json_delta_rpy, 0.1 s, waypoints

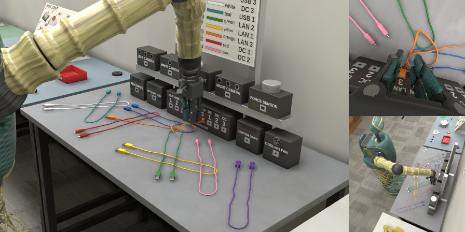R 805 -212 70, 9 -1 -100, 9 100 0, 26. Camera -379 -1265 751, 66 64 -39, 70 -71 1

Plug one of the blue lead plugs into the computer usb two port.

{"arm": {"position": {"x": -35.1, "y": 7.9, "z": 10.0}, "rotation": {"roll": 0.0, "pitch": 0.0, "yaw": 10.2}}}
